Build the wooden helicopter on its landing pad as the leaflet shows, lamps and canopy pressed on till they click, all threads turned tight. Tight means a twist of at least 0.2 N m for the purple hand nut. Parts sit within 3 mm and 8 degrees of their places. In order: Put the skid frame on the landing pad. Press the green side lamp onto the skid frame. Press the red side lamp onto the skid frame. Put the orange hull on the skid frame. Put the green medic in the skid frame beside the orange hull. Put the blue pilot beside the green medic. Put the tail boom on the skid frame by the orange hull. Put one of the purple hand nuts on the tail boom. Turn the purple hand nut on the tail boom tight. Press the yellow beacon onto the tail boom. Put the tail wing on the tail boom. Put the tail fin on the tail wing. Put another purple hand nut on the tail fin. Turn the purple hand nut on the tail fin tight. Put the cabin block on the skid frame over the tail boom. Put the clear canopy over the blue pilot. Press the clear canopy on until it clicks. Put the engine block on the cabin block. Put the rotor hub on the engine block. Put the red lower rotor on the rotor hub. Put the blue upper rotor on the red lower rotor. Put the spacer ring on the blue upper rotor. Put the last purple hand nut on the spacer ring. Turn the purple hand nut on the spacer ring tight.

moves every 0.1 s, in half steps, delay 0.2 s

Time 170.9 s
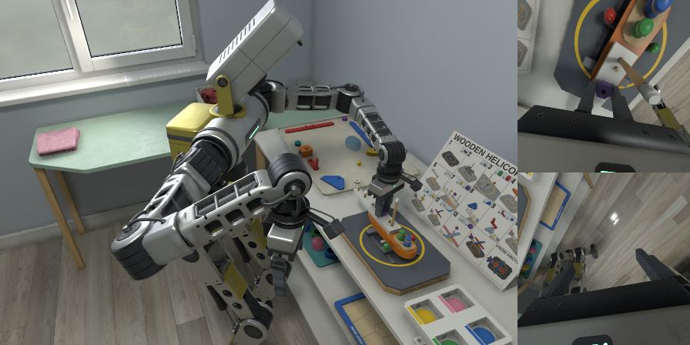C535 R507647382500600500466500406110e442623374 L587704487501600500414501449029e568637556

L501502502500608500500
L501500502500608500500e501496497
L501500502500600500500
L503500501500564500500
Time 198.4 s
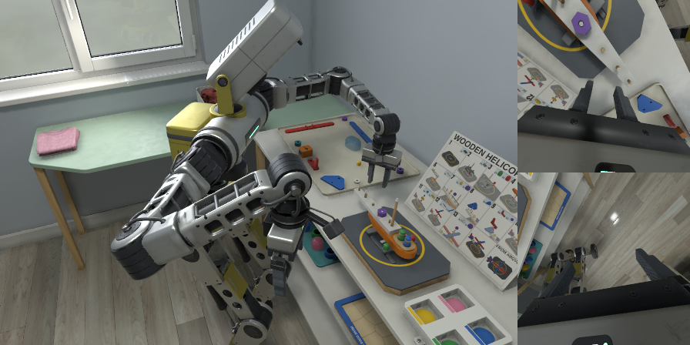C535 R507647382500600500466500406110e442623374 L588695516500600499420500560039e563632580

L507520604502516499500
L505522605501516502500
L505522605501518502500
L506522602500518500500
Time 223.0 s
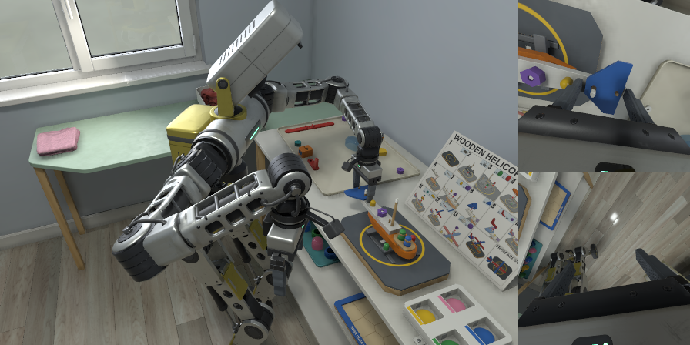C535 R507647382500600500466500406110e443624374 L577705514501600500467500594075e561641583

L498450514500488500500
L496450529500474500469
L495462540500456500500
L493478544500442500500
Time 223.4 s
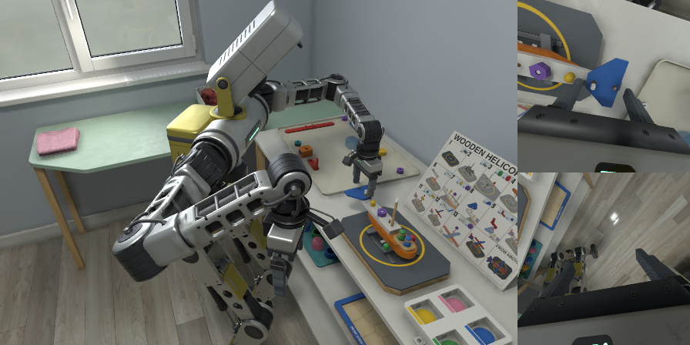C535 R507647382500600500466500406110e443624374 L577699515501600500464500593075e560639585

L494488546500436500500
L494488546500436500500e476486537
L495488545501436502500
L497486544500434500500
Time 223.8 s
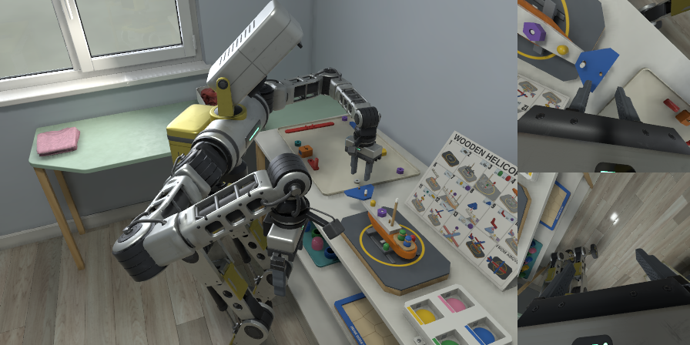C535 R507647382500600500466500406110e443624374 L576693524501600500431501573044e556637593

L498488546500434500500
L498488546500436500500
L500488545500436500500
L500488545500434500500
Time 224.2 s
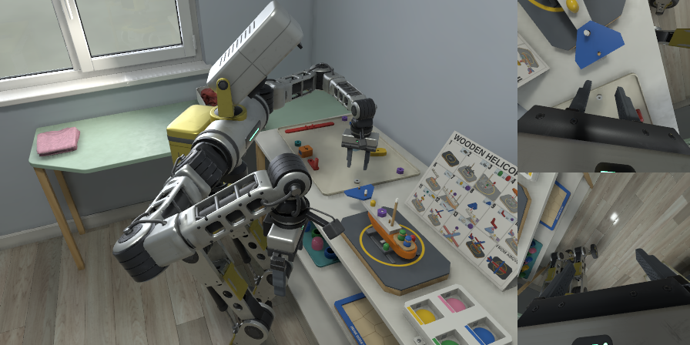C535 R507647382500600500466500406110e443624374 L575690534501600500405501533044e550635601

L502490546500434500500
L502490546500436500500
L502492546500436500500
L501496547501434502500
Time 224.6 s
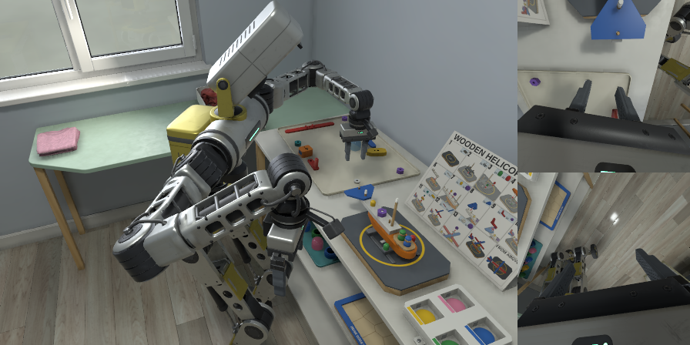C535 R507647382500600500466500406110e443624374 L575688543501600500401501485044e543634608

L498502546501434502500
L496506546500436500500
L494508546499436498500
L493510544500434500500
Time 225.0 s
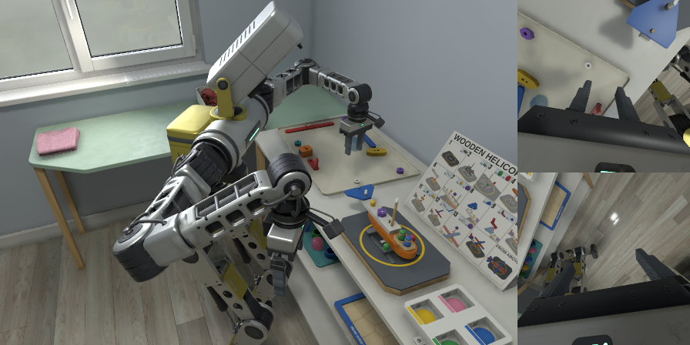C535 R507647382500600500466500406110e443624374 L575687553500600501419500441044e536634613

L493514544500434500500
L490516543500436500500
L487518542500436500500
L486520540500436500500
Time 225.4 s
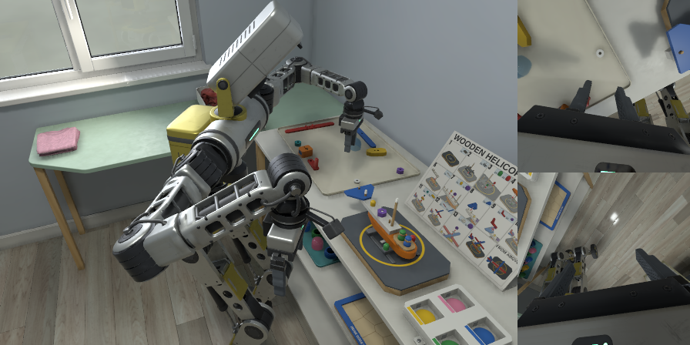C535 R507647382500600500466500406110e443624374 L574689563500600500456500410044e528634618

L483522537500436500500
L480520537500434500500
L477520536500434500500
L474520533500436500500
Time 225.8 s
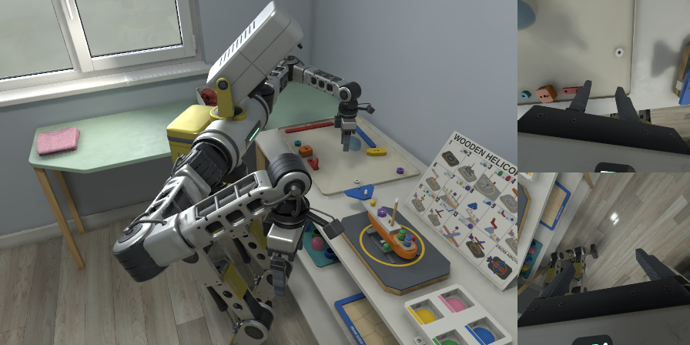C535 R507647382500600500466500406110e443624374 L571693571500600500502500400044e520633622

Re502500499 L471520532501436502500e461498511
L470520530500434500500e460500509
L469520528500434500500e456498511
L469520528500436500500
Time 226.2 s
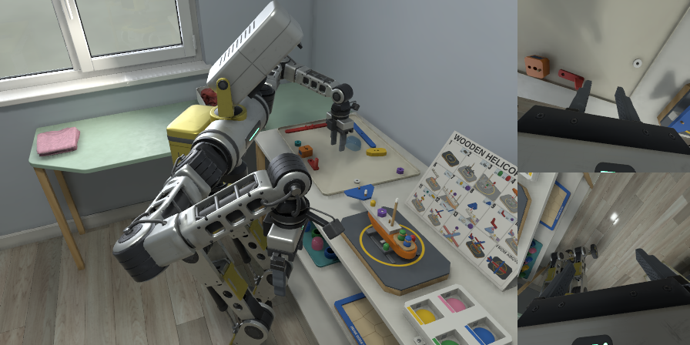C535 R507647382500600500466500406110e443624374 L565698579500600500548500412044e511632624

L469520527500436500500
L466520526500434500500
L466520526500434500500
L466518526500436500500e458500501
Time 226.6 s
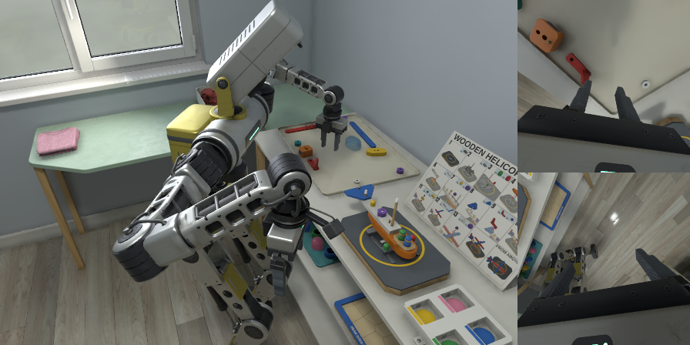C535 R507647382500600500466500406110e443624374 L559702585500600500583500445044e502631626

L465518524501436502500
L466518521500438500500
L471516519500448500500
L476512514500458500500
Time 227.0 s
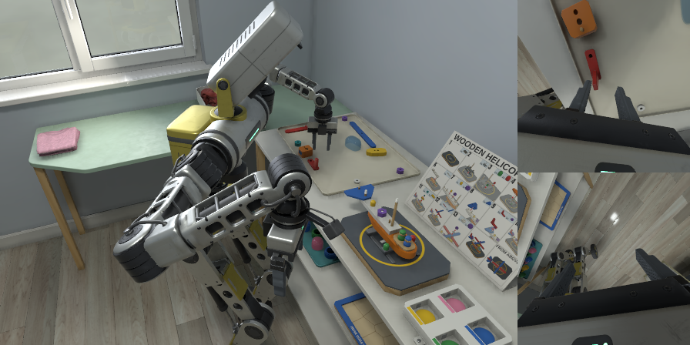C535 R507647382500600500466500406110e443624374 L551706590500600500599500490044e493630626

L483508511500468500500
L488506508500478500500
hold
L498502501501496502500
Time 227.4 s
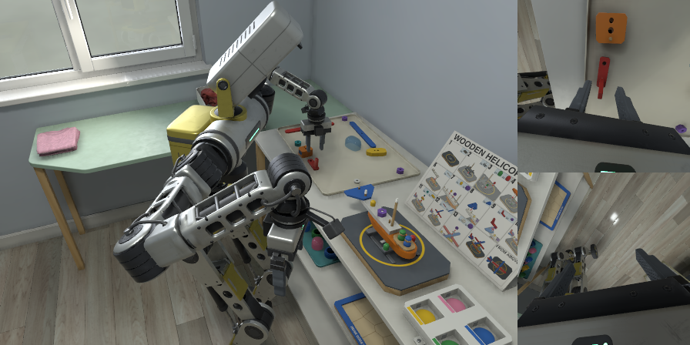C535 R507647382500600500466500406110e443624374 L546709593500600500597500522044e487628626

hold
L500500500500500500500
hold
hold
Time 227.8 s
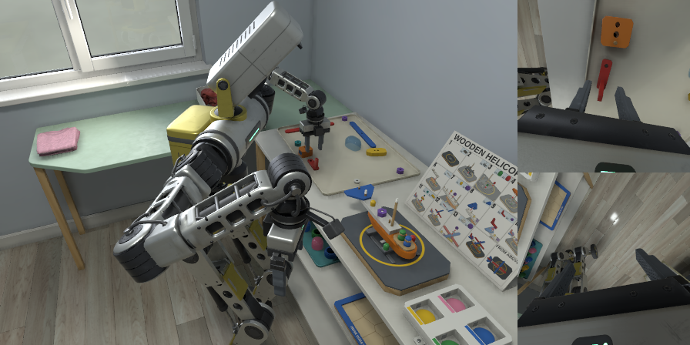C535 R507647382500600500466500406110e443624374 L545709594499600500596501528044e487628626

L500516500
L500534500e513506503
L500552500502500499500e520512504
L500560500
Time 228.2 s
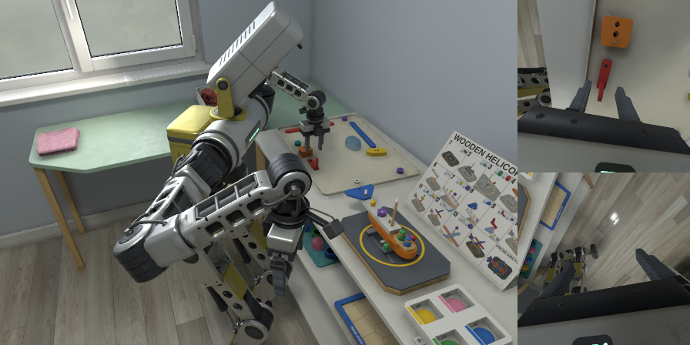C535 R507647382500600500466500406110e443624374 L545711594500600500596500527044e487628626

L500554500
L500542500
L500532500
L500524500
